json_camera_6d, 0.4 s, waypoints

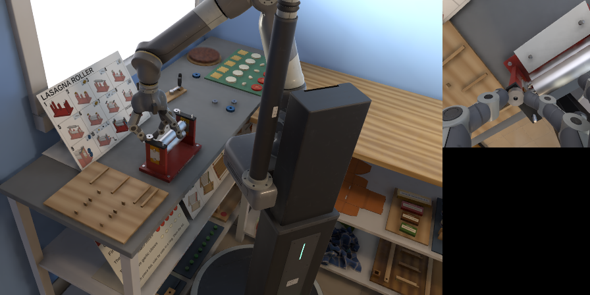R -242 -45 1395, -9 79 61, 90 -19 39, 19, tips 0 -23 176, 30 94 176, 0 19 177, -30 98 176. Base. Camera 1870, 8 -78 -62
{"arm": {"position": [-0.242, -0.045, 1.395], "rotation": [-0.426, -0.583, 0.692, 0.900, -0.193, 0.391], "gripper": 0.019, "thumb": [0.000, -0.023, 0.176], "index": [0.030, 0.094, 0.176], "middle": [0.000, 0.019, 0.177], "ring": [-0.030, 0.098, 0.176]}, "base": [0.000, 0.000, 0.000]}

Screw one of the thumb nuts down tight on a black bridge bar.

{"arm": {"position": [-0.241, -0.047, 1.394], "rotation": [-0.666, -0.500, 0.554, 0.741, -0.352, 0.572], "gripper": 0.021, "thumb": [0.000, -0.024, 0.176], "index": [0.030, 0.094, 0.176], "middle": [0.000, 0.022, 0.177], "ring": [-0.030, 0.097, 0.176]}, "base": [0.000, 0.000, 0.000]}
